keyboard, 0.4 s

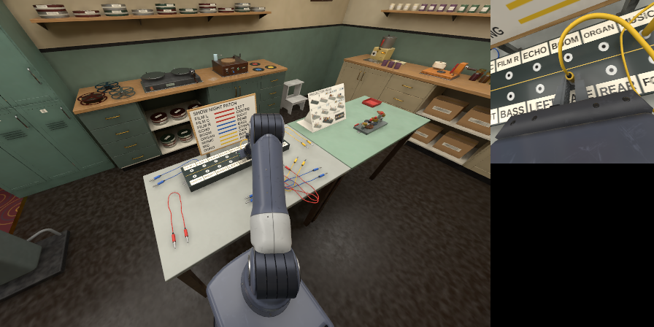R -19 688 759, -33 77 55, 85 0 52, 13. Base. Head -31 45. Camera 762, 0 71 71, 100 0 0

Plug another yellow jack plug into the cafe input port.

> f9 x13
